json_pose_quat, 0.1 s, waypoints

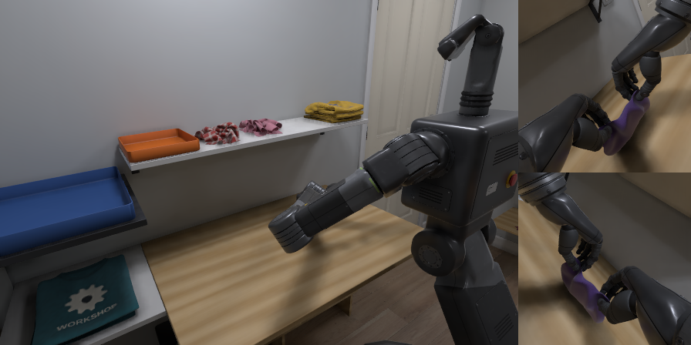R 465 12 897, 22 19 -96, 88 38 28, 1, tips 17 43 121, 21 59 124, 4 57 124, -12 55 121, -28 58 109. L 475 107 897, 21 -20 -96, -86 42 -27, 1, tips 17 -43 121, 21 -58 124, 5 -59 124, -12 -56 122, -28 -57 109. Base. Camera -360 841 1493, 81 -47 -35, -52 -85 -5
{"right": {"position": [0.465, 0.012, 0.897], "rotation": [0.040, 0.540, 0.829, 0.141], "gripper": 0.001, "thumb": [0.017, 0.043, 0.121], "index": [0.021, 0.059, 0.124], "middle": [0.004, 0.057, 0.124], "ring": [-0.012, 0.055, 0.121], "little": [-0.028, 0.058, 0.109]}, "left": {"position": [0.475, 0.107, 0.897], "rotation": [0.037, -0.518, 0.843, -0.139], "gripper": 0.001, "thumb": [0.017, -0.043, 0.121], "index": [0.021, -0.058, 0.124], "middle": [0.005, -0.059, 0.124], "ring": [-0.012, -0.056, 0.122], "little": [-0.028, -0.057, 0.109]}, "base": [0.000, 0.000, 0.000]}

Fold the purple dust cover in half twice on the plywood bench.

{"right": {"position": [0.451, 0.013, 0.884], "rotation": [0.045, 0.542, 0.827, 0.144], "gripper": 0.000, "thumb": [0.016, 0.050, 0.118], "index": [0.021, 0.054, 0.122], "middle": [0.004, 0.055, 0.123], "ring": [-0.012, 0.056, 0.121]}, "left": {"position": [0.463, 0.109, 0.884], "thumb": [0.016, -0.049, 0.119], "index": [0.020, -0.052, 0.122], "middle": [0.004, -0.057, 0.123], "little": [-0.028, -0.058, 0.109]}, "base": [-0.001, 0.000, 0.000]}
